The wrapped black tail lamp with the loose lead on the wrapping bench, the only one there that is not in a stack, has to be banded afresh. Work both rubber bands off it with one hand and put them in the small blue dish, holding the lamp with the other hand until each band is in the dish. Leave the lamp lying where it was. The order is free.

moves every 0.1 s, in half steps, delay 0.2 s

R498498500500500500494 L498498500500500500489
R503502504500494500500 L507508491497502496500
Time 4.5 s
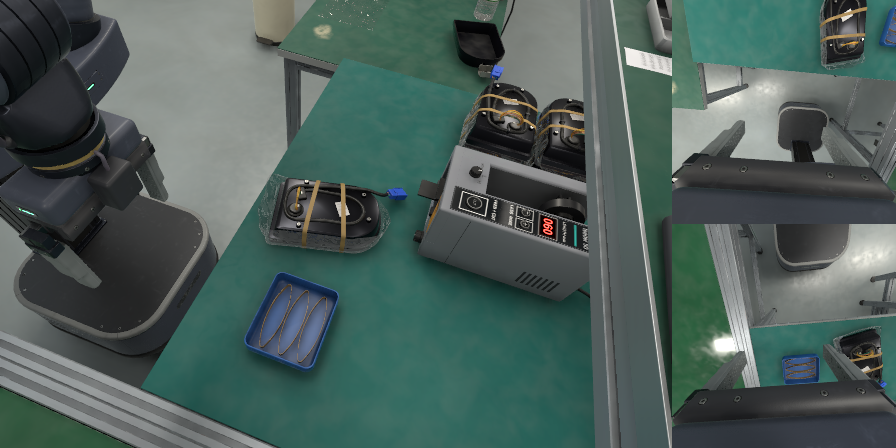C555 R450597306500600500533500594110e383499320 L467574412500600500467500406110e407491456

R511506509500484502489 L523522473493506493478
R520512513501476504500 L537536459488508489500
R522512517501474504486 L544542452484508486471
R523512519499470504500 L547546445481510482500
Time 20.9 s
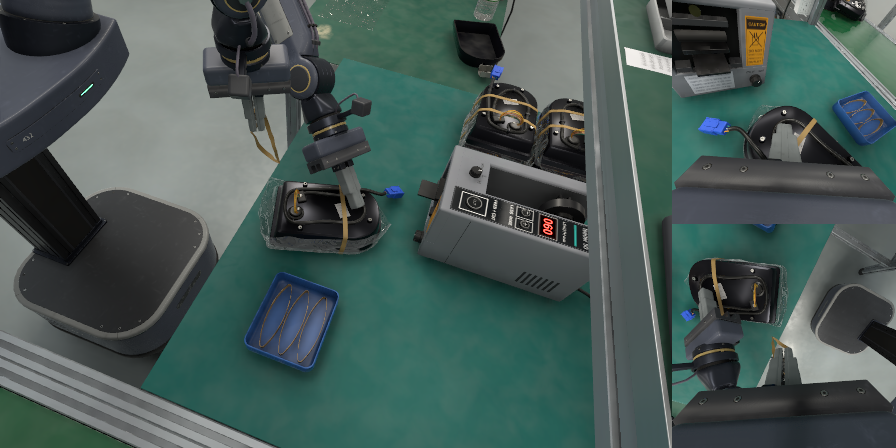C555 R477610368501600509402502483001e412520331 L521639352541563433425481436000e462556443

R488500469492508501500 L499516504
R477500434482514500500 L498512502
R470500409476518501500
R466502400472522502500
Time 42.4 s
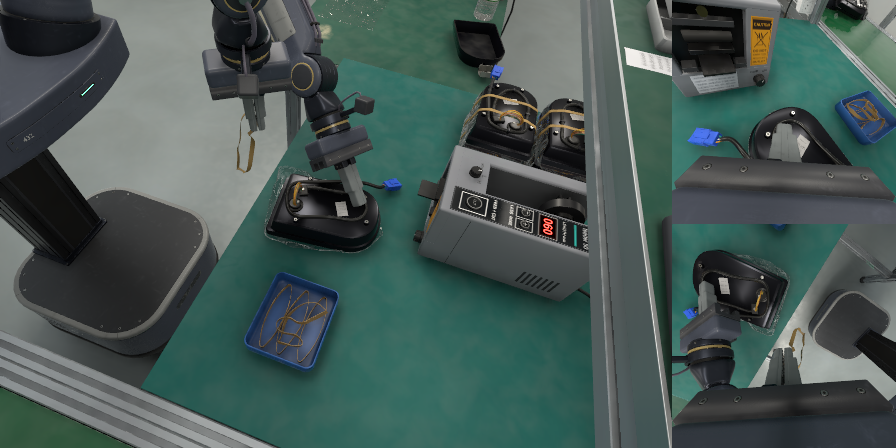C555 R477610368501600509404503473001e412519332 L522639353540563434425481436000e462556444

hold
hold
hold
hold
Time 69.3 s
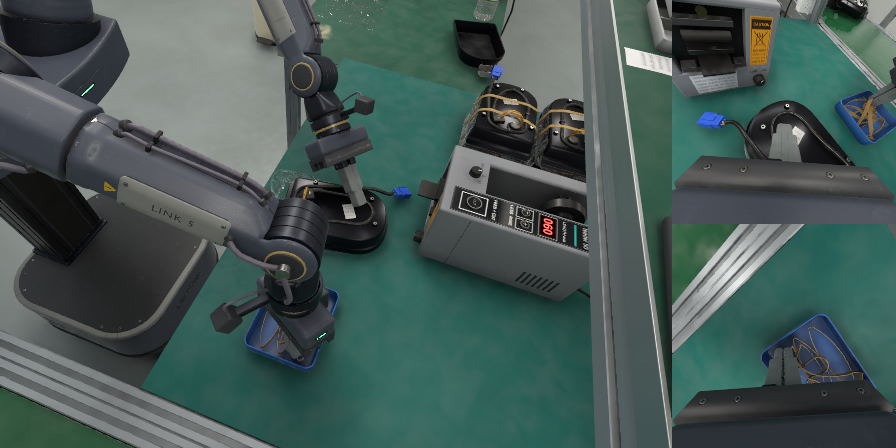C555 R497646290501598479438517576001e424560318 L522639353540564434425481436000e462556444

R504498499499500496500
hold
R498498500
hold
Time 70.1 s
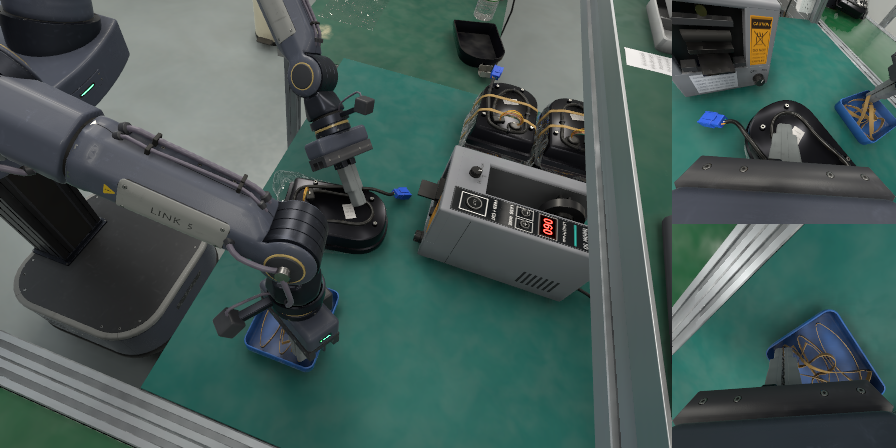C555 R499646289505598479438520576001e424561318 L522639353540564434425480436000e462556444

hold
hold
hold
hold
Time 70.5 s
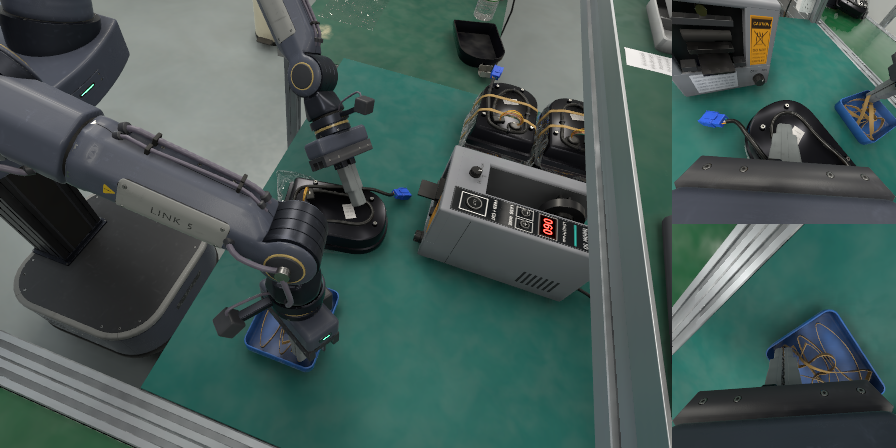C555 R499646289505598479438520576001e424561318 L522639353540564434425480436000e462556444

hold
hold
hold
hold
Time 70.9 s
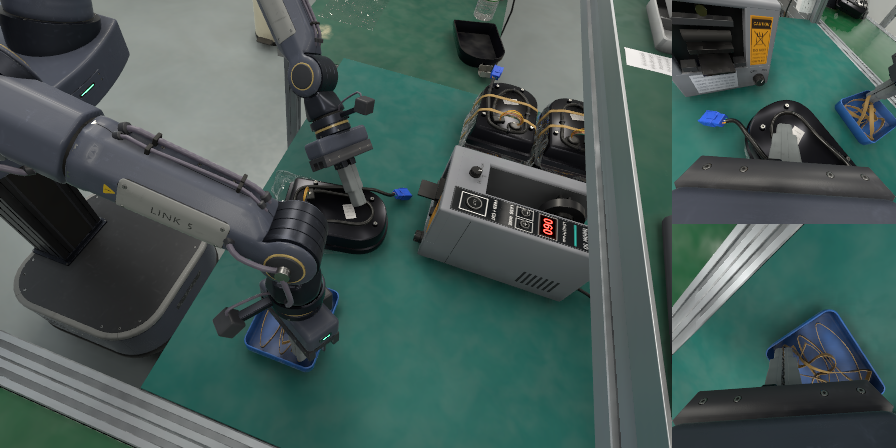C555 R499646289505598479438520576001e424561318 L522639353540564434425481436000e462556444

hold
hold
hold
hold
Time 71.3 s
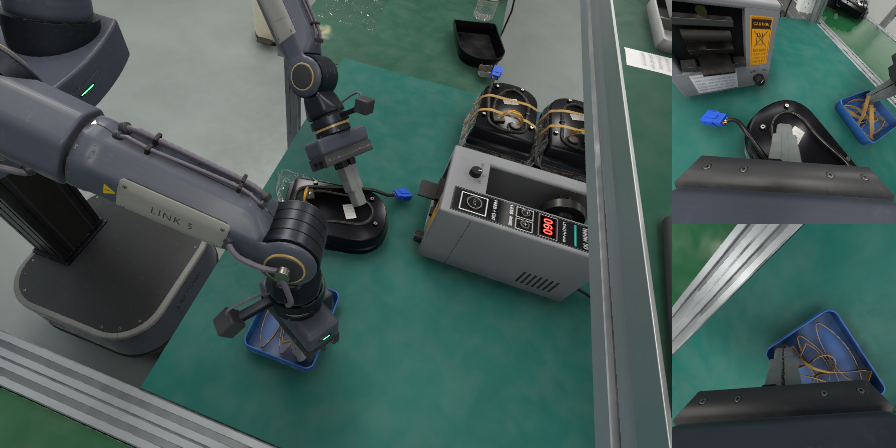C555 R499646289505598479438520576001e424561318 L522639353540564434425481436000e462556444

hold
hold
hold
hold
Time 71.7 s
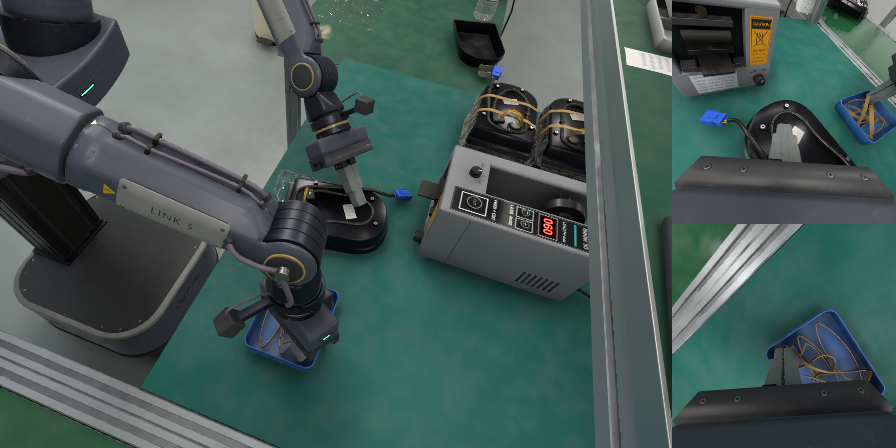C555 R499646289505598479438520576001e424561318 L522639353540564434425481436000e462556444

hold
hold
hold
hold
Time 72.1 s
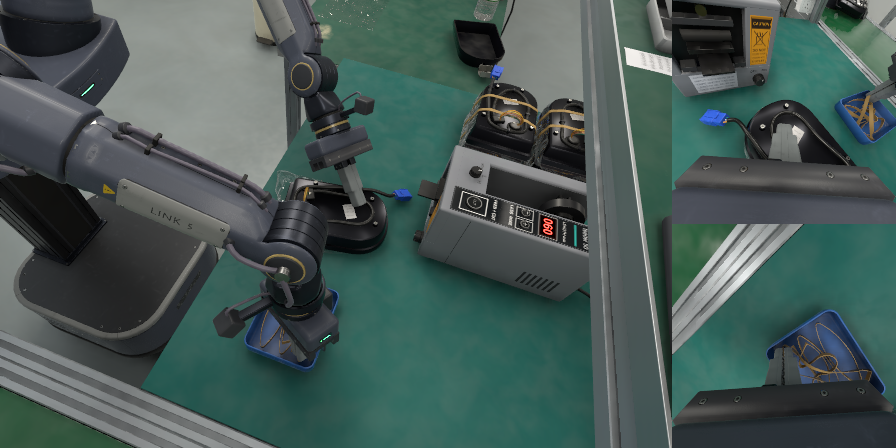C555 R499646289505598479438520576001e424561318 L522639353540563434425480436000e462556444

hold
hold
hold
hold
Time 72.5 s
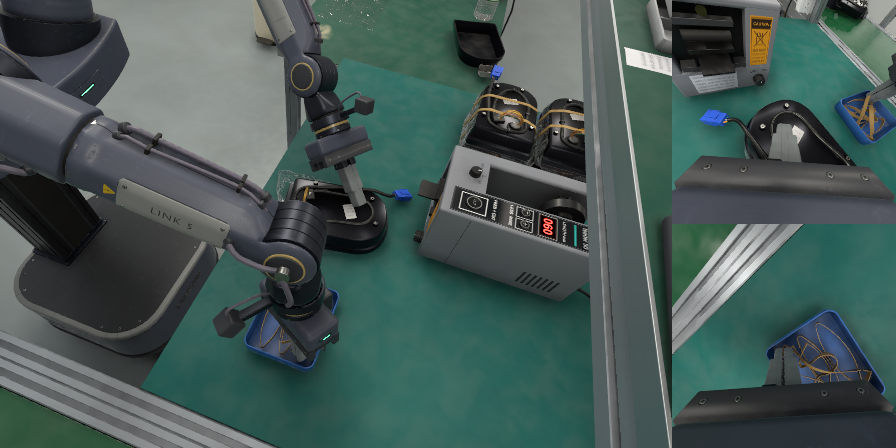C555 R499646289505598479438520576001e424561318 L522639353540564434425481436000e462556444

hold
hold
hold
hold
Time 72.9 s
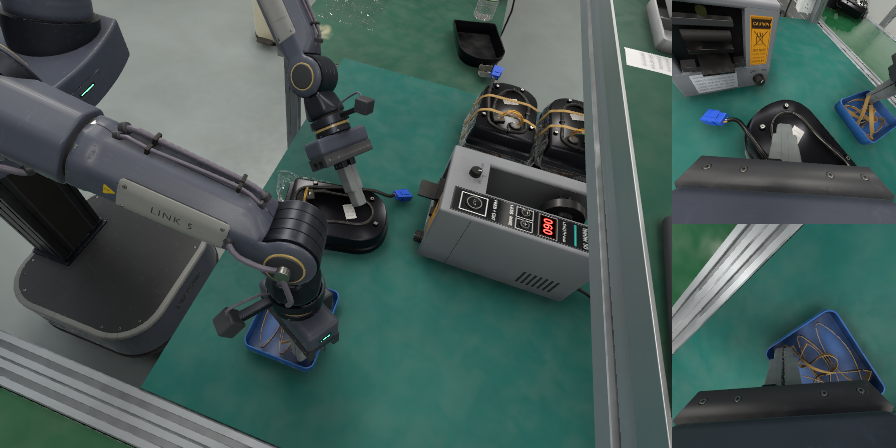C555 R499646289505598479438520576001e424561318 L522639353540564434425481436000e462556444

hold
hold
hold
hold
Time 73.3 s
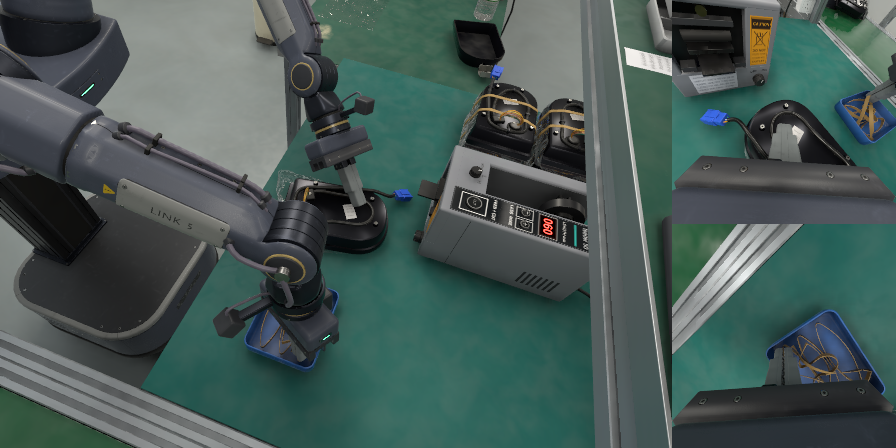C555 R499646289505598479438520576001e424561318 L522639353540564434425481436000e462556444

hold
hold
hold
hold
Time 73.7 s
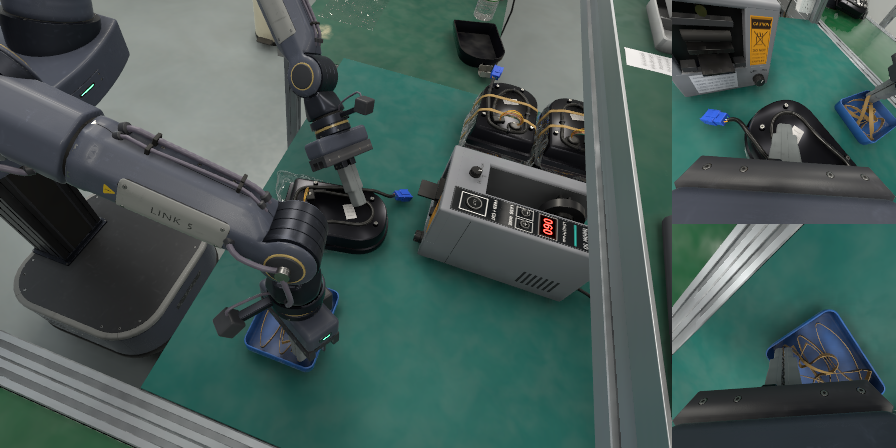C555 R499646289505598479438520576001e424561318 L522639353540564434425480436000e462556444

hold
hold
hold
hold
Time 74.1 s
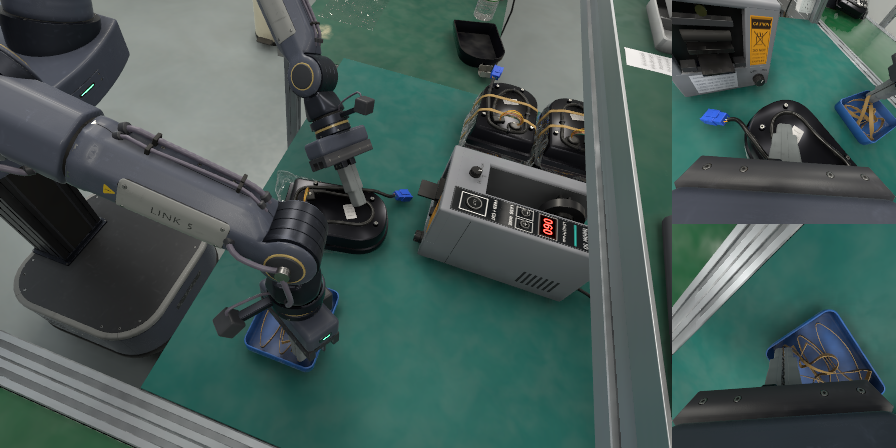C555 R499646289505598479438520576001e424561318 L522639353540564434425481436000e462556444

hold
hold
R498498500500500500513
hold
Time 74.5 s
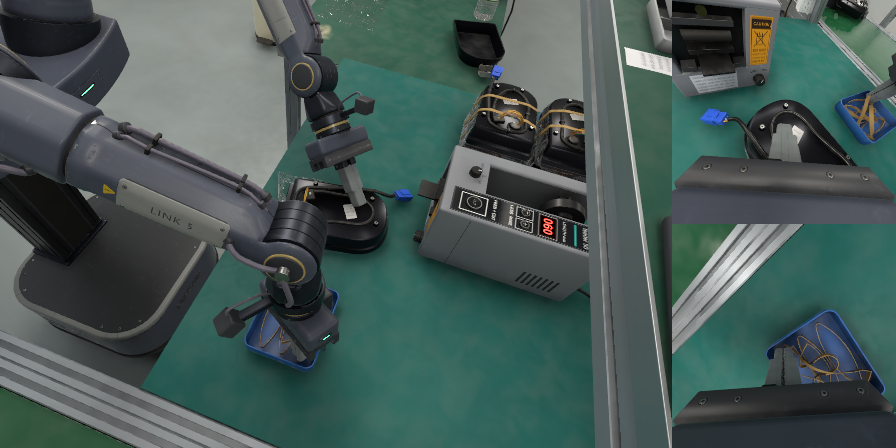C555 R499646289505598479438520576001e424561318 L522639353540564434425481436000e462556444

hold
hold
R496492503500498500503
R497470504501490506500
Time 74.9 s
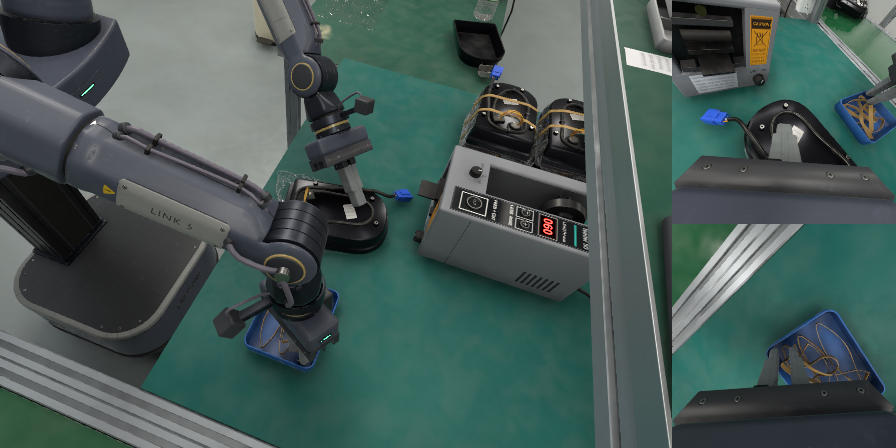C555 R499646289505598479438520576014e424561318 L522639353540563434425481436000e462556444

R495448507499482510505
R489436512500478512500
R480430515500478512522
R466432521501478510500
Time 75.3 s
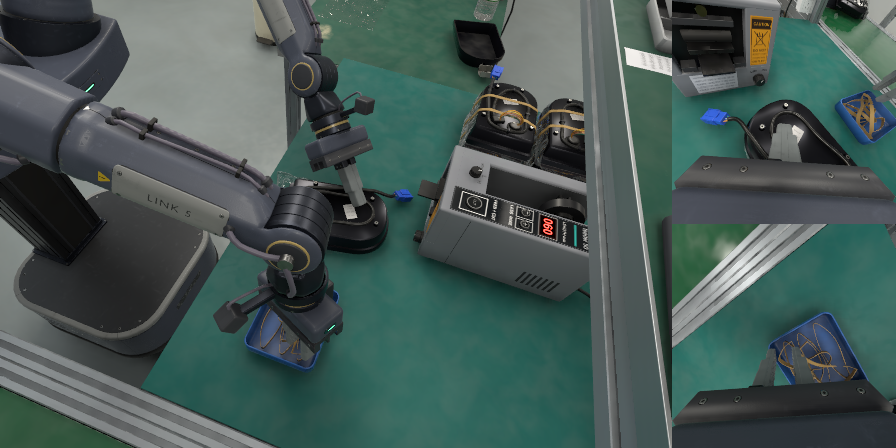C555 R498639289502598479430517570022e424558318 L522639353540564434426481436000e462556444

R451432529501480508530
R436432533501480506500
R430432536499482504530
R428436536501482504500
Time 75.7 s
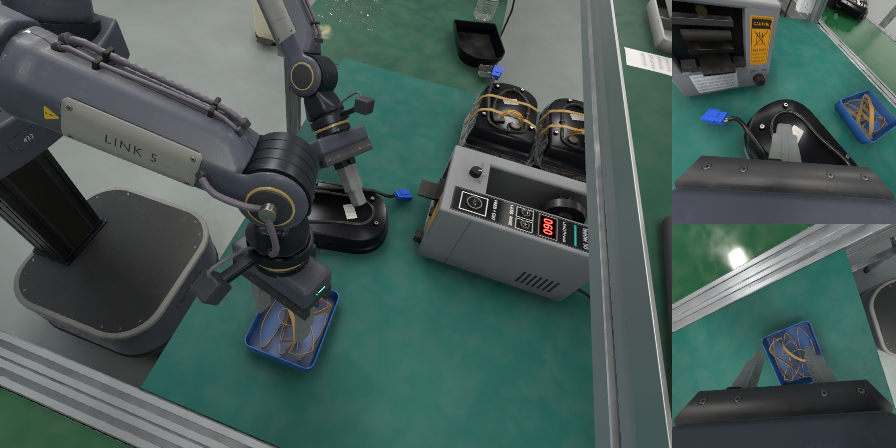C555 R491625294499598479420512558065e420542318 L522639353540564434425480436000e462556444

R430442536501484504530
R440450530501486504500
R455462524501490504500
R476480513
